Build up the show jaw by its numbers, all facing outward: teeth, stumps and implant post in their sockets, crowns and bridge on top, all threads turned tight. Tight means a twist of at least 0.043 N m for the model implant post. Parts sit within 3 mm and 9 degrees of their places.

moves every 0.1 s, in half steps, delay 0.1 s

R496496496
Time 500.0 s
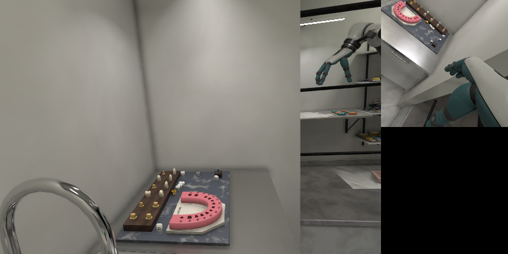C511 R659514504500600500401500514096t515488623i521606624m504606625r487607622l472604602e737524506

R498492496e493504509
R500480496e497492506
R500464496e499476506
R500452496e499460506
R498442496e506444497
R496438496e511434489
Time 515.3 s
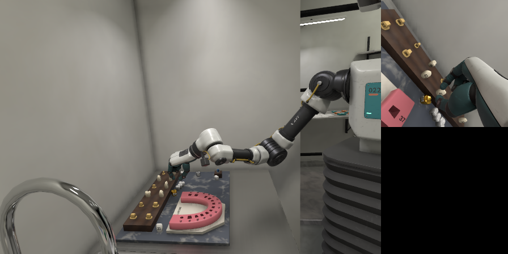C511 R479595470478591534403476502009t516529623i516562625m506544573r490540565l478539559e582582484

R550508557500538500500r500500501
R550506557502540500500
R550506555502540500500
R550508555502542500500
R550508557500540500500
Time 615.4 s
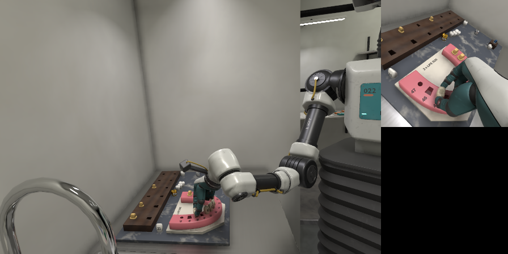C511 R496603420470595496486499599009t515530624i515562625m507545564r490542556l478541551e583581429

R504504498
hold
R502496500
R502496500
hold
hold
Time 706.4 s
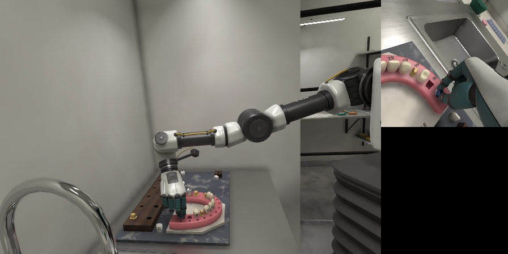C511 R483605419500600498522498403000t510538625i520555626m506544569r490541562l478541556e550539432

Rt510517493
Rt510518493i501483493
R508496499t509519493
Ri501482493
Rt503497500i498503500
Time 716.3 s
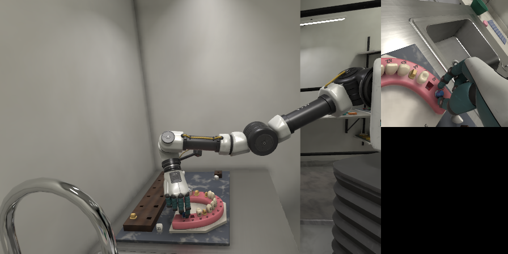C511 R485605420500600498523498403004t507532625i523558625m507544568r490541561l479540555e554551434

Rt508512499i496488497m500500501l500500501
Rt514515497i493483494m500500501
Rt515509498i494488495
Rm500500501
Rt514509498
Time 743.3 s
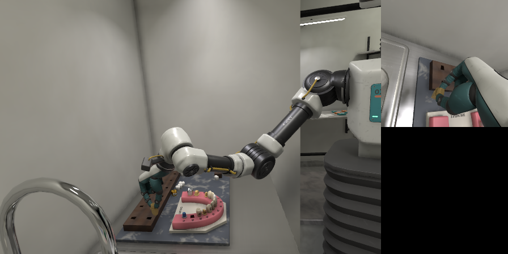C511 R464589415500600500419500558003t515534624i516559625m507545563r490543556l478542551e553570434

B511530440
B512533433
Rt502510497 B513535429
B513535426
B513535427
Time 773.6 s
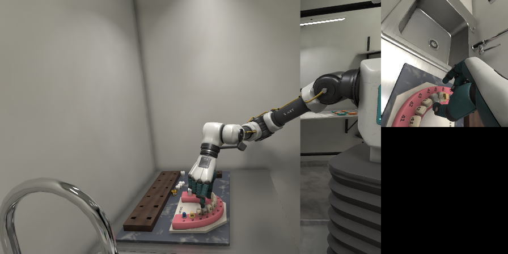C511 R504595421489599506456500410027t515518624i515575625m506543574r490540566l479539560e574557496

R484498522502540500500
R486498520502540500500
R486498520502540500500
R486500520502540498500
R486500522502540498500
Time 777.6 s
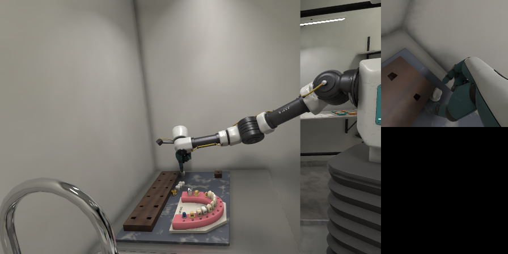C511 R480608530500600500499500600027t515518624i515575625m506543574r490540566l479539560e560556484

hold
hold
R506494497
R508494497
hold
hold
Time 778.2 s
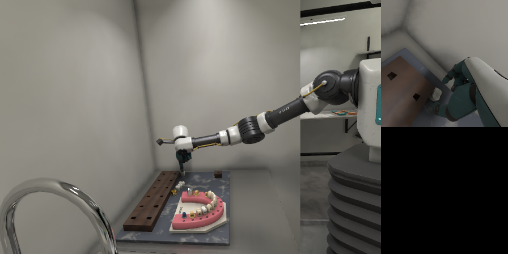C511 R480608530500600500499500600027t515518624i515575625m506543574r490540566l479539560e561556484

hold
R504508500500504500500t500503500i500497500
R504520502500508500500t500504500i500496500
R504524500500508500500t500502500i500498500
R506520497t500505499i500495499m500500499
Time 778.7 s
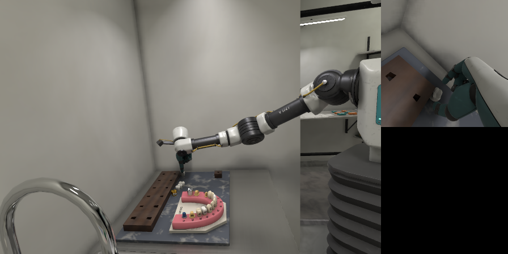C511 R480611531500600499502501600023t515521624i515573625m506543574r490540566l479539560e558556480

R506516497t500499500i499500500m500500501
R506512497t500499500m500500501
Rt500498501m500500501
Ri500501500
hold
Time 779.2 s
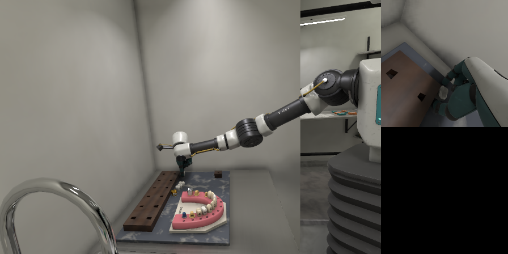C511 R480615531500600500503500600022t515521624i515573625m506543575r490540566l479539560e557557477

Rt500506500i500495500
Ri500496500
Rt500506500i500496500
Rt500505500i500495500
Rt500504500
Rt500505500i500495500
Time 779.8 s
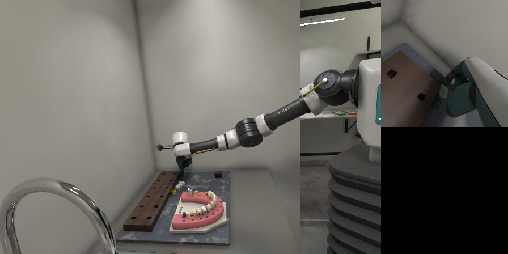C511 R480615531500600500503500600014t515527625i515569625m506543575r490540566l479539560e557557477

Rt500502499i500498499
Rt500508498i501492498m500500498r500500499l500500499
Rt501514496i502486496m500500497r500500497l500500497
Rt501516495i502485495m500500497l501500497
Ri502485495m500500497r500500497
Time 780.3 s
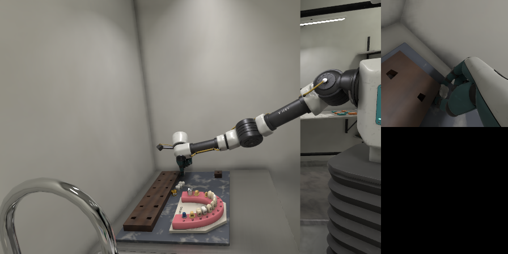C511 R480615531500600500503500600010t515529624i515566625m506543572r490540564l479539558e557557477

Ri502485496m500500497r500500497l501501497
Rm500500497
Rm500500497r500500497
Rm500500497r500500497l500500498
hold
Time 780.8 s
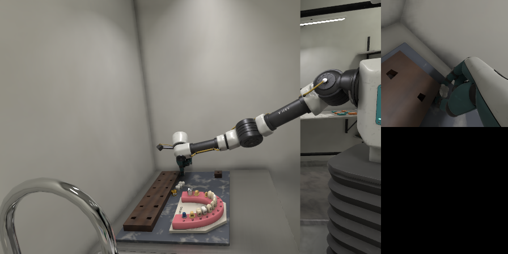C511 R480615531500600500503500600010t515530624i515566625m506543568r490540560l479540554e557557477

Rm500500497r500501498l500500498
R508494497
hold
Rm500501498r499501499l500501499
hold
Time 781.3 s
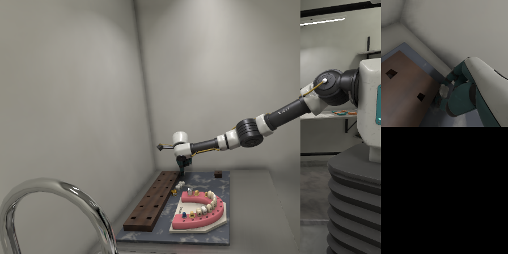C511 R480615531500600500503500600010t515530624i515566625m506544564r490541557l479540552e557557478

hold
R506470497m500501499r500501499l500501499
R506448495500496500500
R504438483500484500500
R504444465498470498500
R502454445498462498500
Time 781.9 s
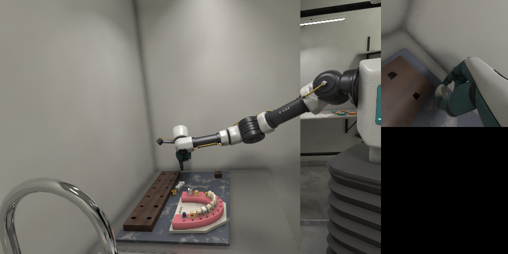C511 R480605528501600500493500600011t515530624i515566625m506545563r490542556l478542551e564554489

R500464430496460498500
R501474415496460496500
R500480411495460494500
R501488413496460496500
R499492416496460496500
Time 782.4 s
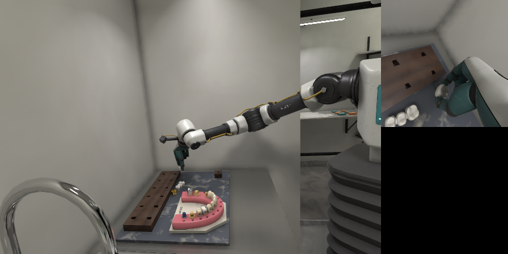C511 R480599507504600498458503591011t515530624i515566625m506545563r490542556l478542551e570546500

R499494416498462496500
R499492418498462496500
R499494420498460496500
R499494422498460498500
R500494424498460498500
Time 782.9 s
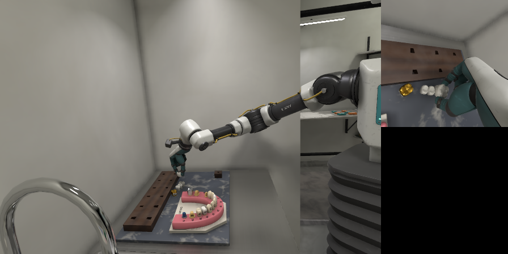C511 R480599486508600498429507571011t515530624i515566625m506545563r490542556l478542551e571550498

R500492428500460498500
R500494428500460498500
R500494430500460498500
R501494434500460498500
R501494437500462500500
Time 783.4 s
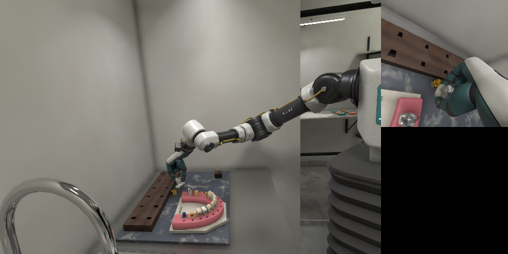C511 R480598470510600501411508544011t515530624i515566625m506545563r490542556l478542551e571557494

R503496439500462500500
R504494441500460500500
R504494443500460500500
R504494445498460500500
R505494449498460500500
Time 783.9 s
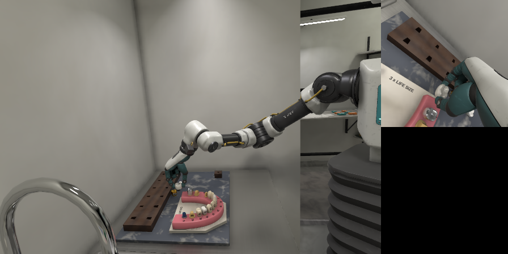C511 R480597455509599505401508511011t515530624i515566625m506545563r490542556l478542551e570563489

R505494451500460500500
R505494453500460500500
R505494455498462500500
R506494459498462502500
R506494461498460502500
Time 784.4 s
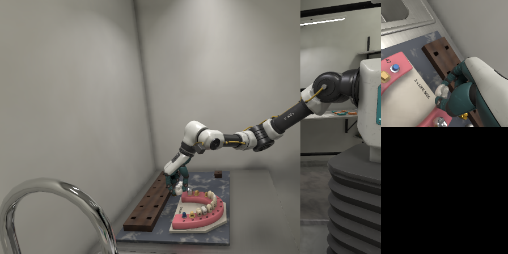C511 R481596444507600507403508475011t515530624i515566625m506545563r490542556l478542551e570565485

R506494463498460502500
R506494465496460500500
R506494467496460500500
R507492469498462502500
R509494471498462502500
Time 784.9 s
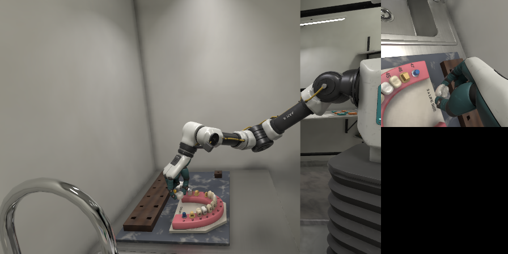C511 R482596435503600507418506443011t515530624i515566625m506545563r490542556l478542551e568565484

R509494473496460500500
R507494473496460500500
R507492475496460500500
R509496475496460500500
R508494477496460500500t501514496i503484495r500501500
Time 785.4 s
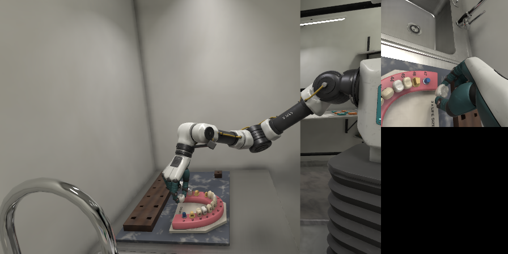C511 R483595428500600505443504418011t515530624i515566625m506545563r490542556l478542551e566565481

R508494477496462498500
R508494477496462498500
R510496477496460500500
R510498477496460500500
R508506477498466498500
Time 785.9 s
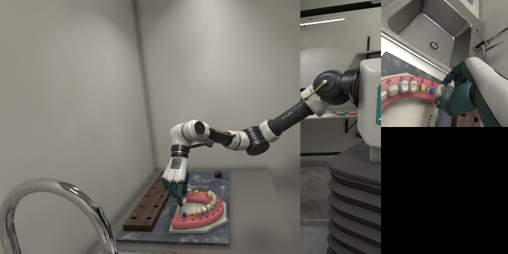C511 R485595422499600501476501403011t515530624i516566625m506545563r490543556l478542551e561565475

R506512479498472498500
R505510487500482500500
hold
hold
hold
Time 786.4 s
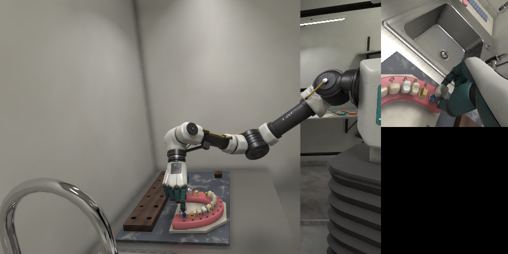C511 R486597419500600500493500400011t515530624i516566625m506545563r490543556l478542551e558566467

hold
hold
R500498500
R498498502
hold
R502496500
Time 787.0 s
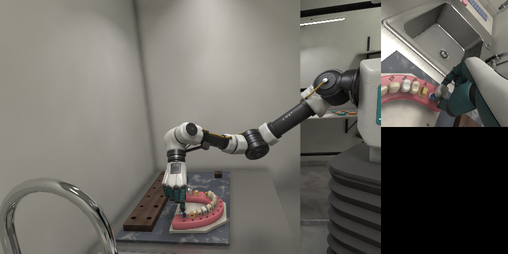C511 R485597420500600500493500400011t515530624i516566625m506545563r490543556l478542551e558566467

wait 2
R504496500500502500500
R504500502500508500500
R502502504500510500500
R502506504
R502506502t503514496
R504508500
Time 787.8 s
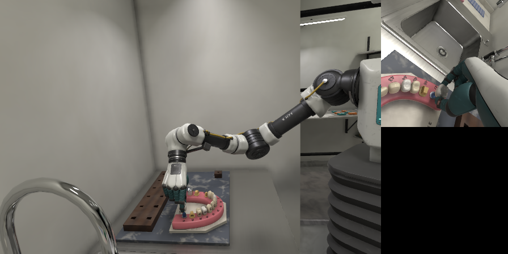C511 R485599420500600500488500401011t515530624i516566625m506545563r490543556l478542551e559567468

R504508498
R504508498
R504508500
R502506500
R502506500t500515496
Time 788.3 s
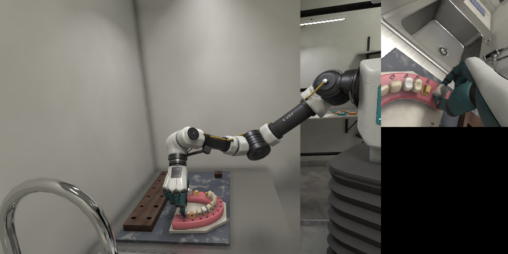C511 R485601420500600500488500401011t517530624i516565625m506545563r490543556l478542551e560567468

R502506498
R504508498
R504508498
R504506500
R502502500
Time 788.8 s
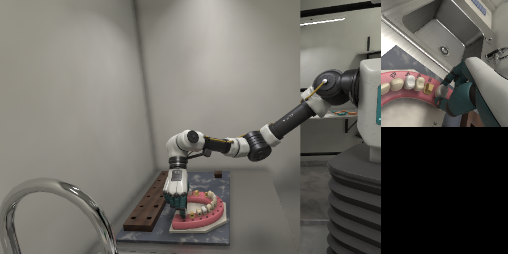C511 R485604420500600500488500401011t515529624i516565625m506545563r490543556l478542551e560568467

R502496500
hold
hold
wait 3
Rt502510497i501490497
Rt500502500i500498500
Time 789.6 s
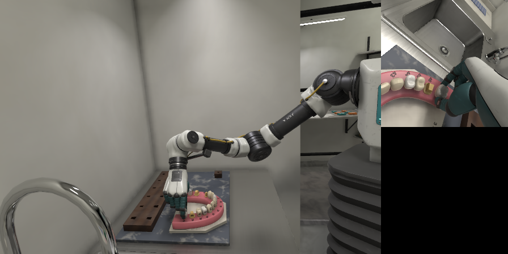C511 R485604420500600500488500401011t515529624i516565625m506545563r490543556l478542551e560568467

Rt500498500i500502500
Rt499496500i500504500
Rt500494500i500505500m500500501r500500501l500500501
Rt500494500i500506500m500499505r500498503l500499503
Rt500496500i500503500m500498507r500497504l501497504
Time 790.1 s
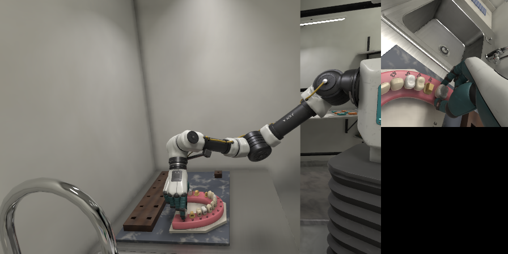C511 R485604420500600500488500401019t515524625i516570625m506545563r490543557l478542551e560568467

Rt500499500m500498508r500499504l500499504
R504490498t500495500i500504500m500500506r500499503l500499502
R504470500m500500504l500500502
R501452510500500504500t500496500m500500503r500500502
R494448541501496508500r500500502l501500502
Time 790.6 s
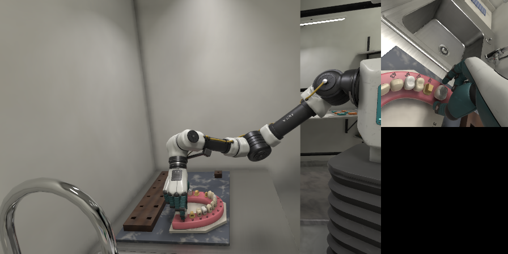C511 R485601420500600500488500401027t515518625i516576625m506543573r490540562l478539556e560567469

R490460574501492512500i499501500r500500502
R484474596502490514500r500500502l500500502
R483488604500490516500r500500502l500500502
R483496606500490516500r500500502
R483496606502488516500
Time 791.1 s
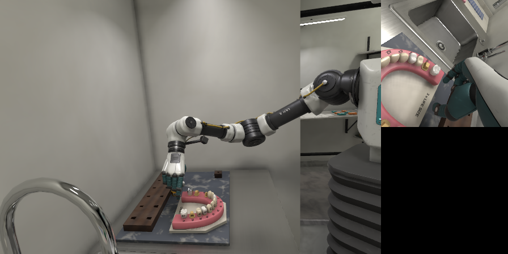C511 R481594442488599500495499400028t515517624i515577625m506543574r490541565l478539559e561553487

R483496604502488516500
R483498604500490516500
R483504606500490514500
R484514596500490514500
R488536578500490514500
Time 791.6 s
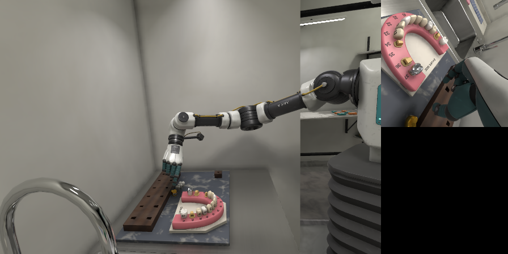C511 R475595467476597499504500400028t515517624i515577625m506543574r490540566l478539559e562544494

R494554553502492514500
R501558524501494510500
R502544504501496508500
R506522495
R506504497502498502500
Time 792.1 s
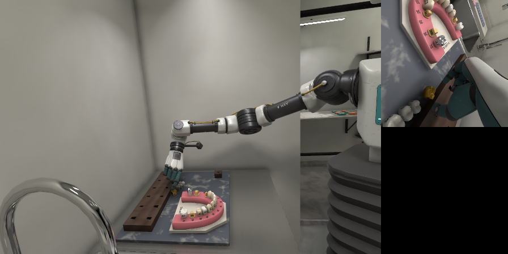C511 R473608479466594496511499401028t515517624i515577625m506543574r490540566l478539559e560548490

hold
hold
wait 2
R504494496
hold
hold
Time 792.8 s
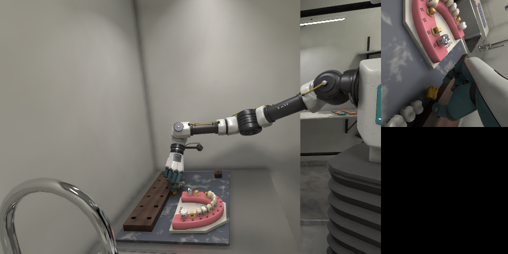C511 R473608478466594496511500401028t515517624i515577625m506543574r490540566l478539559e560548489

hold
R506508497500504500500t500501500i500499500
R506518497500508500500t501506499i501495499m500500499
R506524497500508500500t500504500i500495500m500501500
R504520498t500505500i500496500
R504516498t500501501i500499501m500500501
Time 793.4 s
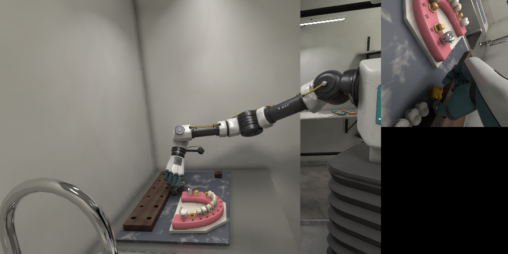C511 R473612478466594498507500400022t515521624i515573625m506544574r490540566l478539559e561550489

R504510498t500505499i501495499m500500499
Rt500499500i500499500m499500500
Ri500501500
R504496498m500500501
Rt500504500i500496500
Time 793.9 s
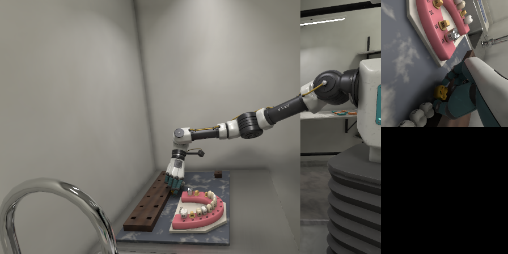C511 R473615478466594498507500400020t515522624i515571625m506544574r490540566l478539559e561551488

Ri500496500
Rt500505500i500496500
Rt500504500i500496500
Rt500504500i500496500
Rt499500500i499500500
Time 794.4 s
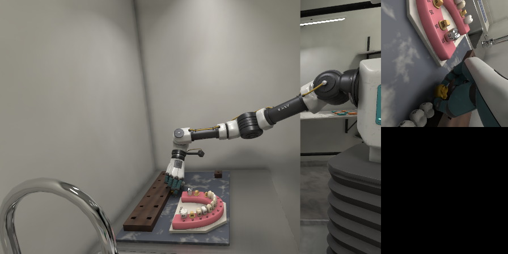C511 R473615478466594498507500400014t515527625i516568625m506544574r490540566l478539559e560551487

Rt500506499i500495499m500500499
Rt501512497i502489497m500500497r500500497l501500498
Rt501516495i502484495
Rm500500497l501500497
R504482498500504500500t501515495i502484495m500500497r500500497
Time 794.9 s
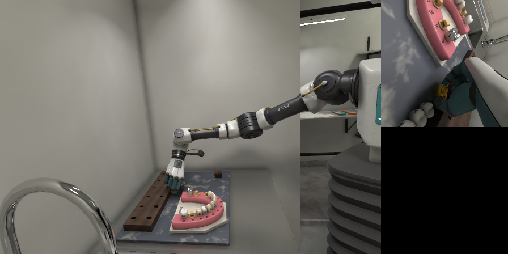C511 R473615478466594498507500400011t515529624i515566625m506544572r490540563l479539557e560551487

R504462498500512502500t501515496m500500497l501500498
R502446484500520502500m500500497r500500497l500500498
R499440456500528500500m500500497r500500497l500500498
R496454426500534500500
R494480406500536500500m500500497r500501497l500501498
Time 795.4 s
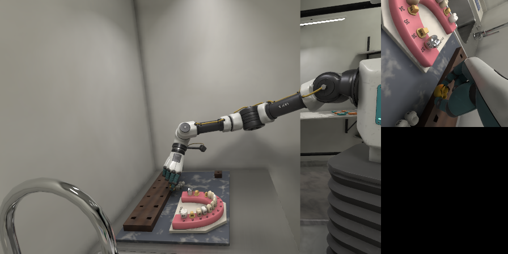C511 R472605473466594504491501400011t515529624i515566625m507544567r491540559l479539554e566545496

R492510408498536500500
R490536427498534500500m500500497l500501498
R493548454500528500500m500501498r499501499
R498544480500520500500
R504528496500512502500
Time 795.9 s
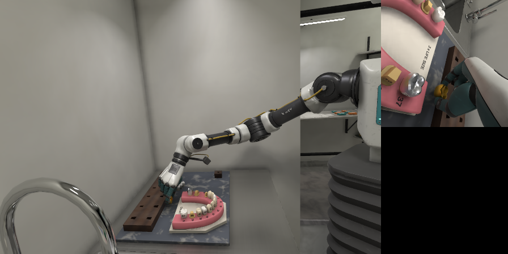C511 R470612456469594513463500407012t515529624i515566625m507544563r490541557l479541552e569557492

R504510500m500501499r500501499l500501499
R504500500
hold
hold
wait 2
R500498500
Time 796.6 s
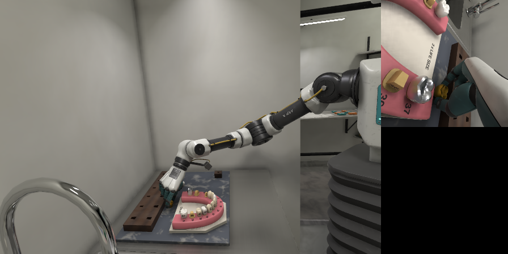C511 R470615456468594514460500408012t515529624i515566625m507546562r490542556l478542551e570561490

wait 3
Rt500508498i501492498
Rt499500500i500499500
Rt500498500i500502500
Rt500496500i500504500
Rt500496500i500505500
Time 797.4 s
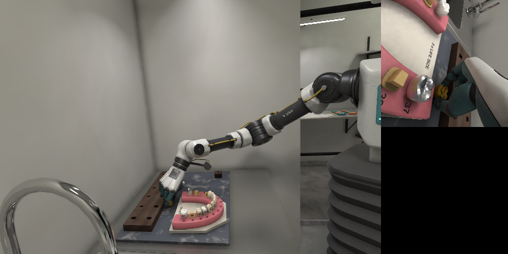C511 R469615456468594514460500408016t515526624i515568625m507546562r490542556l478542551e570561490

Ri500503500
Rt500497500m500499505r500498503l500499501
Ri500501500m500498507r500498506l501498505
R502488500500500498500t500498500m500499508r500499505l500499504
R502476500498498496500m500499507r500500503l500499503
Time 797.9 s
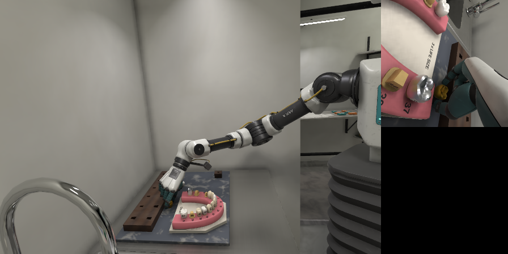C511 R470614456469594514460500408021t515522624i515572625m507544569r490540561l479540554e570560490

R500470500495494489500r500500502l501498503
R498476500492490481500m500500503r500500502l501498503
R498480500491488475500t500496500i500504500r500500502
R498484500491486471500r500500502
R496484500491484471500r500500502l500501501
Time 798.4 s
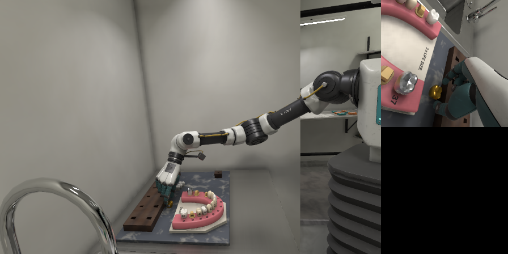C511 R469610457482598507467500406024t515520624i515574625m507544574r490541563l479538558e564558486

R496486498491486473500r500500502
R500488496494488479500r500500502l500501501
R504490496496492486500l500500501
Rl500500501
hold
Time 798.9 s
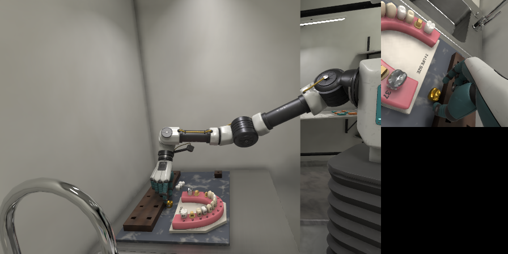C511 R469608456500600499477499403027t515518624i515576625m507544574r490540566l479539559e550553469

hold
hold
hold
R506496497
R508496497
